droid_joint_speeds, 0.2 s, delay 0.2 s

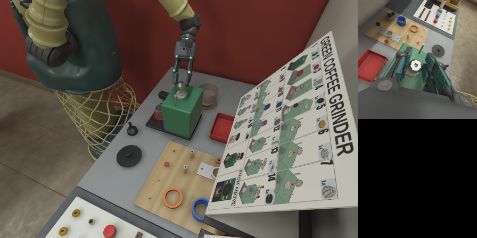R joints 151 -5 26 114 -57 -71 144, 648 -142 1030, 11 -72 -68, -99 -15 0, 34. Torso joints 558. Camera 879 -715 1491, -26 61 -75, 93 37 -2

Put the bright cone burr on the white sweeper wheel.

[-0.04, -0.04, -0.02, -0.01, 0.00, 0.02, 0.02, 0.79, 0.000]
